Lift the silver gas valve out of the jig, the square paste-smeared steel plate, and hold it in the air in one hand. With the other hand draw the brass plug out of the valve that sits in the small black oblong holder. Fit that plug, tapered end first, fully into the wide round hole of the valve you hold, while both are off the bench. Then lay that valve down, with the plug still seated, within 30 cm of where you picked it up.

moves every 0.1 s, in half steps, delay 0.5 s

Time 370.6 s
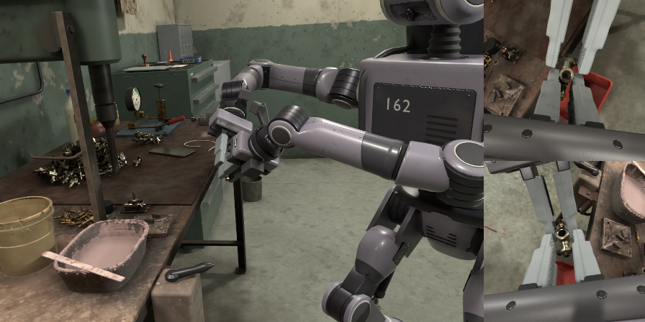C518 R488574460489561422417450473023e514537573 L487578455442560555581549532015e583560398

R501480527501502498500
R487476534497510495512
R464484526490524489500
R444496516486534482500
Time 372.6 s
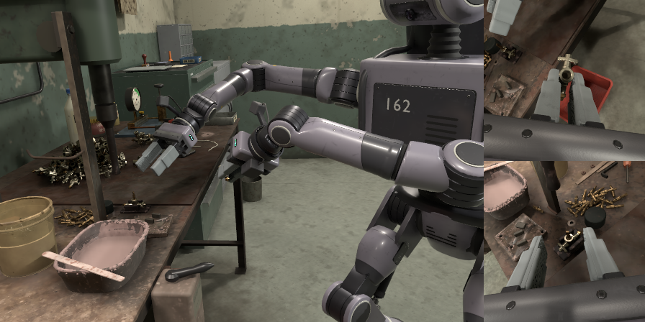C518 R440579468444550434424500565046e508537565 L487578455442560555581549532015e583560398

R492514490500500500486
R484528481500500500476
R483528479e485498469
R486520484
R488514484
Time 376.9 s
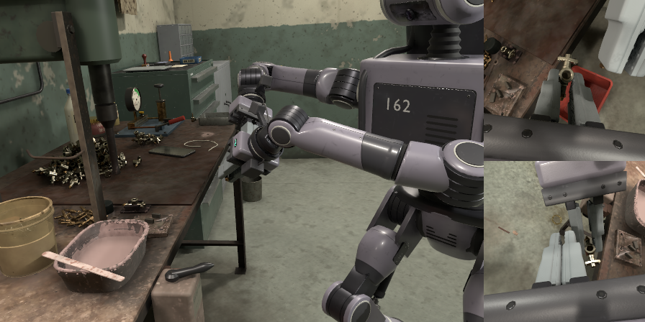C518 R501568462493562422418452468005e516539576 L487578455442560555581549532015e583560398

R495498495
R492496492
R492496492
R492498492
R492498492
R494496492e496488493
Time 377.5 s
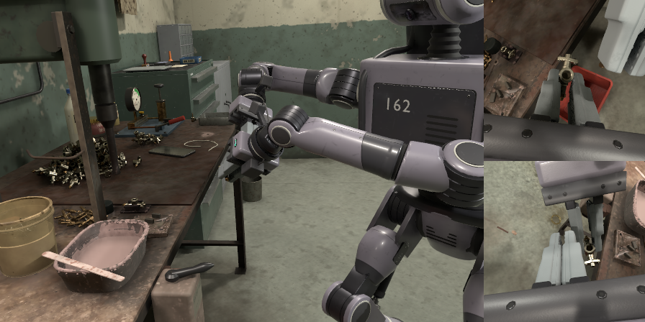C518 R501568461493562422419451468005e515538576 L487578455442560555581549532015e583560398

R493496494e496486491
R492496492
R492498492
R494498492
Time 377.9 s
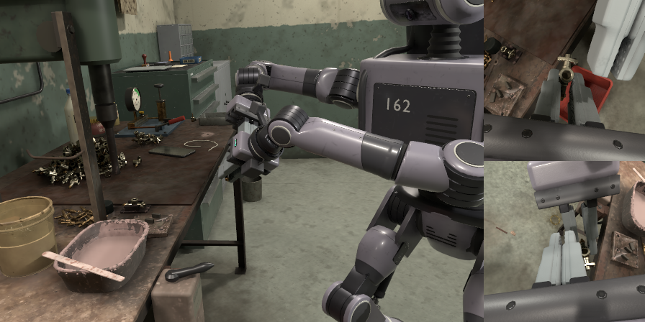C518 R499567460493562422419451468005e514537574 L487578455442560555581549532015e583560398

R493496494
R492496492
R492498492
R491500494
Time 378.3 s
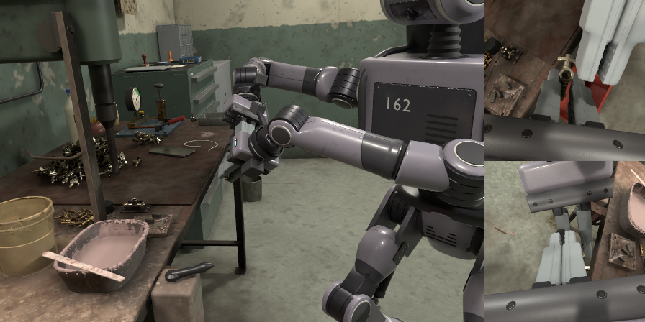C518 R498566458493562422419451468005e513535572 L487578455442560555581549532015e583560398

R493502496
R492506498
R494508498
R494510500
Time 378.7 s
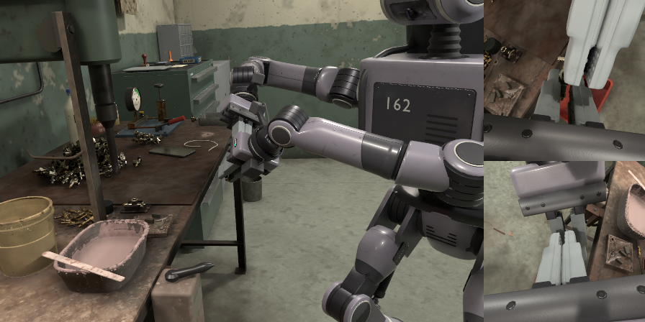C518 R496566456493562422419451468005e512534570 L487578455442560555581549532015e583560398

R494508500
R493508502
R493510502
R494510500
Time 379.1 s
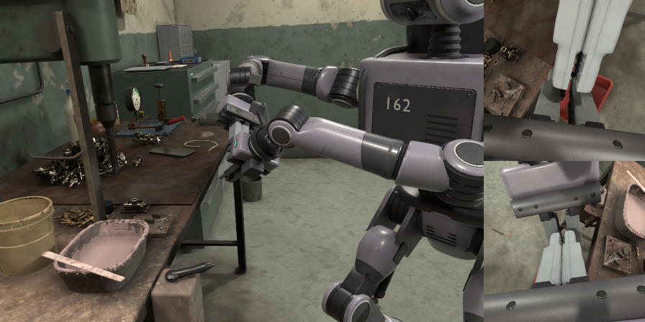C518 R495566455493562422419451468005e511534570 L487578455442560555581549532015e583560398

R496510501
R496508501
R496508501
R496508501
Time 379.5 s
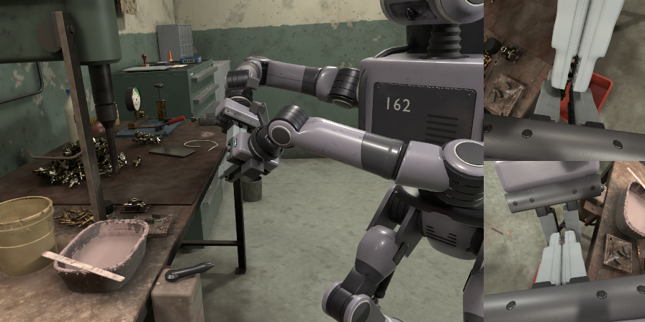C518 R493568456493562422419451468005e511534570 L487578455442560555581549532015e583560398

R496508501
R494508500
R500498500 L500500500
hold
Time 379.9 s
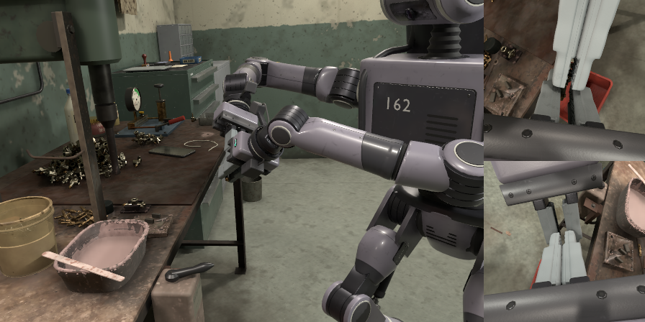C518 R492570456493562422419451468005e511535570 L487578455442560555581549532015e583560398

hold
hold
L500500500
hold
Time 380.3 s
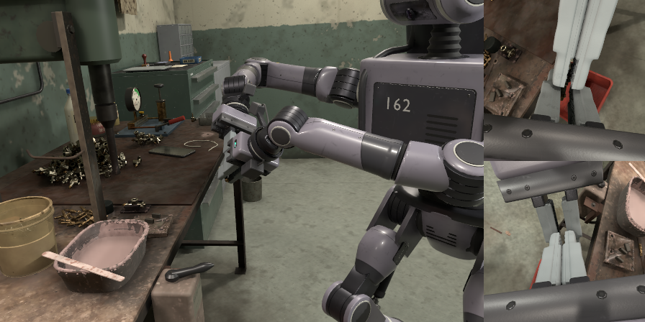C518 R492571456494562422419451468005e511535570 L487578455442560555581549532015e583560399

R500500500500500500530
hold
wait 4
R498502501
R493504511501500498500
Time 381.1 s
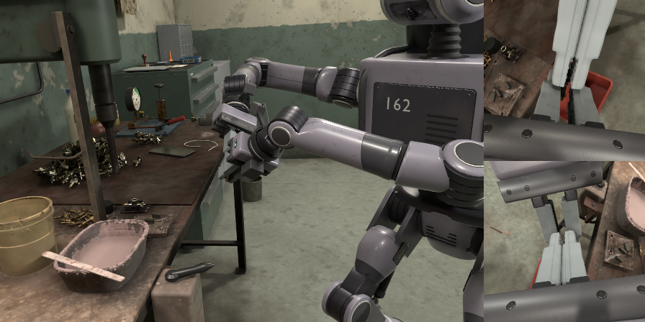C518 R492571456493562422419451468005e511535570 L487578455442560555581549532015e583560398

R489508518
R487510519
R486512513502500501500
R487514509
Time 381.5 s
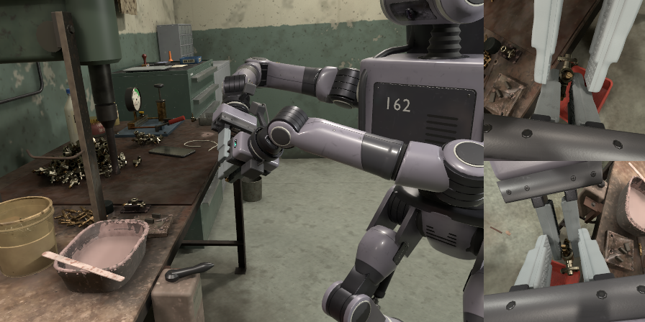C518 R492571456493562422419451468035e511535570 L487578455442560555581549532015e583560398

R490514506
hold
hold
R500500500500500500465
